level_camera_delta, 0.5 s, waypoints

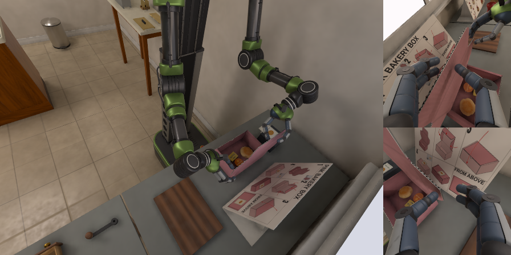R 245 688 292, 82 55 -16, -19 0 -98, 34, tips 0 -26 145, 12 25 146, -12 24 147. L 418 587 412, -28 54 -80, -82 30 48, 28, tips 0 23 146, 12 -22 147, -12 -22 147. Base. Camera 887, 9 80 60, 99 -11 0

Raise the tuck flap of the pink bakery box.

R499500501500500500497t500502501i500498501m500499500 L499502500500500500500t500500500i500500500m500500500 B500500500
